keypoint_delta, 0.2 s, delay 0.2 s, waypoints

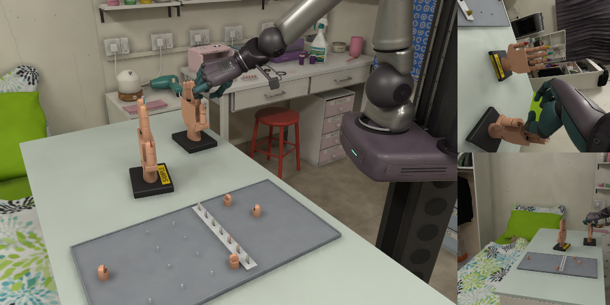R -70 343 984, -49 77 41, -77 -16 -61, 12, tips 18 27 106, 18 66 107, 6 43 74, -10 40 66, -21 39 59. Base. Camera 528, 0 46 89, 100 0 0

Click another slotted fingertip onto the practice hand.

R515499463498524447512526423t500500500i500501500m501501500r500500500l500499500 B499499500
